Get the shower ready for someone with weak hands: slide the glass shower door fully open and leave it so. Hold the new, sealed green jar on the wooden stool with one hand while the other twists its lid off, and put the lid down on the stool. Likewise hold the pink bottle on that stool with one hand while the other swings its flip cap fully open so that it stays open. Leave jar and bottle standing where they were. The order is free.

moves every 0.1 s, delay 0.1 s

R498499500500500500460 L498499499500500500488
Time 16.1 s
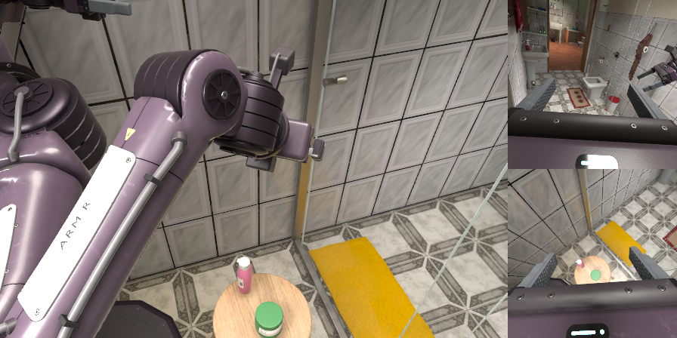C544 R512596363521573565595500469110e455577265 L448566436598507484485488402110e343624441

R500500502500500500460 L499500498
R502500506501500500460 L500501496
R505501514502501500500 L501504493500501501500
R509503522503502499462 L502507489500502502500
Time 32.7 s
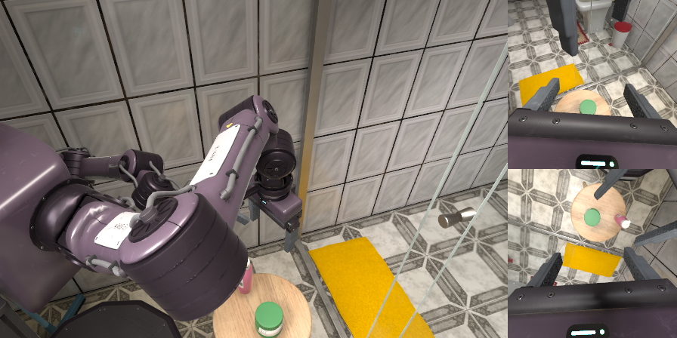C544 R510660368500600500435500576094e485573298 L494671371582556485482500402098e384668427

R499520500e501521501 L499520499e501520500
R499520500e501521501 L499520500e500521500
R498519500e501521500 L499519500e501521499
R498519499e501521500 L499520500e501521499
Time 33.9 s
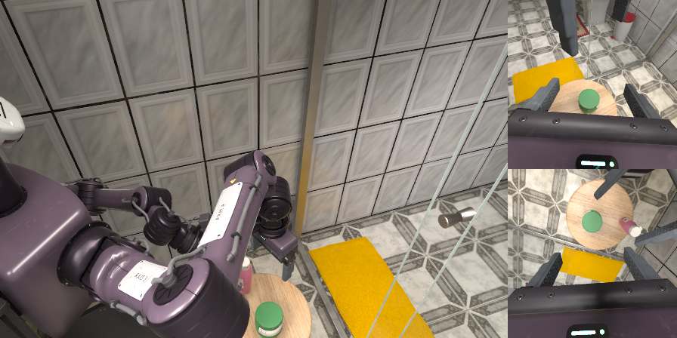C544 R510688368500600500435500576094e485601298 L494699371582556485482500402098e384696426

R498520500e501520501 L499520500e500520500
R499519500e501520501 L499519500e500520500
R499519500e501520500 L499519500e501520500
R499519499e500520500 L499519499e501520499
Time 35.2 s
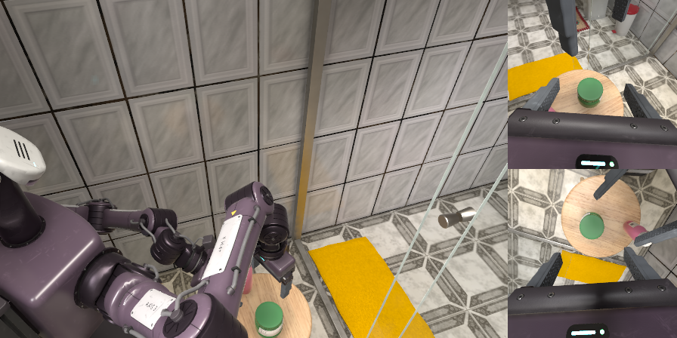C544 R510706368500600500435500576094e484622298 L494718371582556485482500402098e385717426

R499501499 L499501499
R499506499e501507500 L499506499e500506499
R499513500e501514500 L499513500e500514499
R499519500e501520501 L499520500e500519500
R499523500e502522501 L500524500e499520502
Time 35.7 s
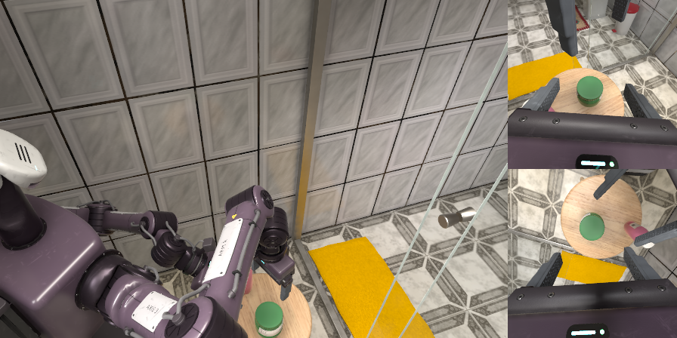C544 R510709368500600500435500576094e484625298 L494721371582556485482500402098e385721426

R499525500e503523501 L499525500e498520502
R499522500e502522500 L499521500e499520501
R499519499e500520500 L499518500e501520500
R499519499e500520500 L499519500e500520500
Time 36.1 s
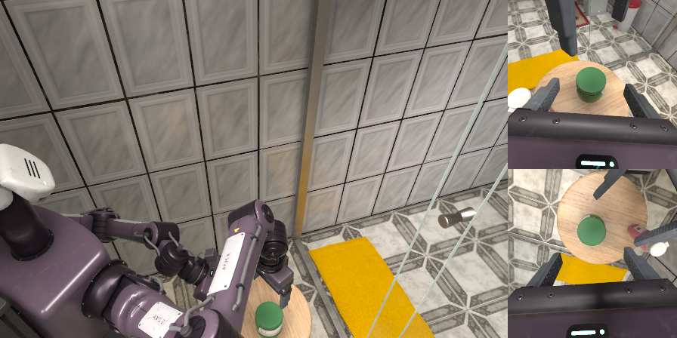C544 R510720368499600500435500576094e485634299 L494732371582556485482500402098e384730427

R499519500e501520501 L499520500e500520500
R499519500e501520501 L499520500e500520500
R499518500e501520500 L499518500e501520499
R499519500e501520500 L499518499e501520499
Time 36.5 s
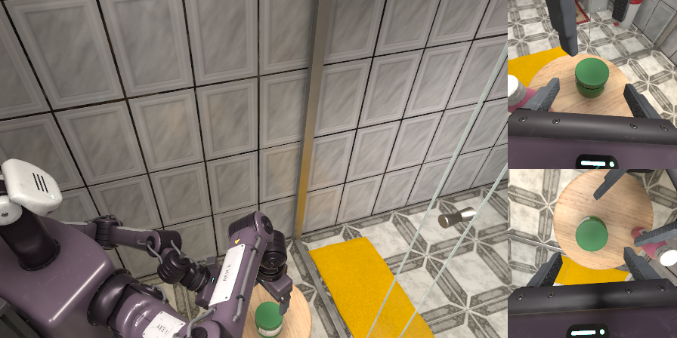C544 R509729368500600500435500576094e485643299 L494741371582556485482500402098e384739427

R499518500e500520500 L500517499e501519499
R499513499e498518500 L500514500e503519498
R500506500e498511500 L499507500e503513497
hold
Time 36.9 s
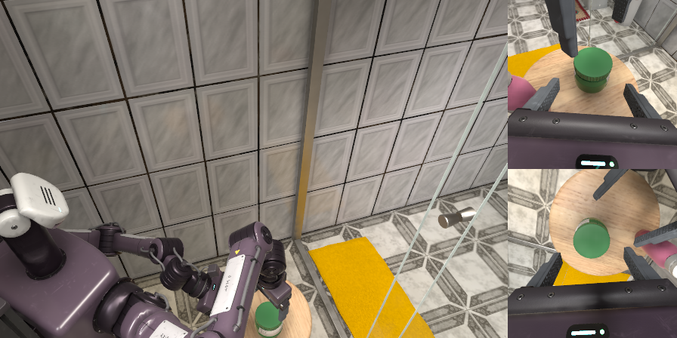C544 R509737368500600500435500576094e485652298 L495748371582556485482500402098e385747426

hold
R499500499
hold
hold
